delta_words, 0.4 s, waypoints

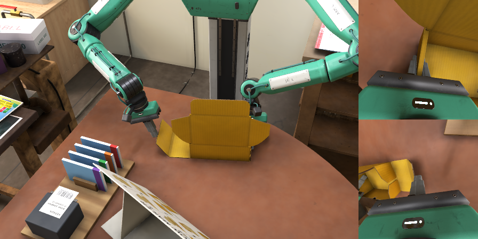R -155 940 978, 30 94 -13, -94 32 12, 0. L 188 989 940, -6 87 -50, -99 0 12, 9. Base. Camera 1011, -5 67 74, 100 7 0

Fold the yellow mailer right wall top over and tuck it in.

R right 33 down 34 near 4 tipaway 0 open 16 L right 1 down 10 near 3 tipnear 3 close 9 B500500499
